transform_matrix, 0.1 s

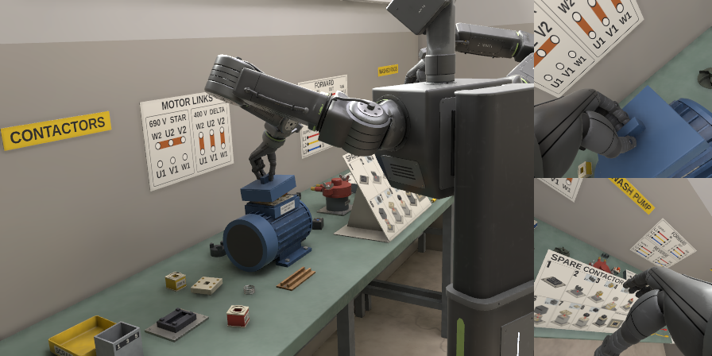R 384 -264 432, 0 0 -100, 100 0 0, 81, tips 13 -10 103, 18 89 104, 3 90 105, -11 90 102, -24 88 86. L 516 198 240, -4 -8 -100, -90 -43 7, 9, tips 12 -28 105, 20 -50 105, 5 -50 105, -8 -36 47, -18 -35 43. Base. Camera -792 933 599, 85 -48 -23, -50 -86 -7
right matrix: 0.000 1.000 -0.002 0.384 1.000 0.000 0.000 -0.264 0.000 -0.002 -1.000 0.432; gripper: 0.081; thumb: 0.013 -0.010 0.103; index: 0.018 0.089 0.104; middle: 0.003 0.090 0.105; ring: -0.011 0.090 0.102; little: -0.024 0.088 0.086
left matrix: 0.431 -0.902 -0.038 0.516 -0.901 -0.427 -0.080 0.198 0.056 0.069 -0.996 0.240; gripper: 0.009; thumb: 0.012 -0.028 0.105; index: 0.020 -0.050 0.105; middle: 0.005 -0.050 0.105; ring: -0.008 -0.036 0.047; little: -0.018 -0.035 0.043
base: 0.000 0.000 0.000

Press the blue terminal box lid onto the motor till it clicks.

right matrix: 0.000 1.000 -0.003 0.384 1.000 0.000 0.000 -0.264 0.000 -0.003 -1.000 0.432
left matrix: 0.431 -0.901 -0.039 0.516 -0.901 -0.427 -0.081 0.198 0.057 0.070 -0.996 0.234; gripper: 0.000; thumb: 0.013 -0.042 0.100; index: 0.018 -0.042 0.102; middle: 0.005 -0.042 0.102
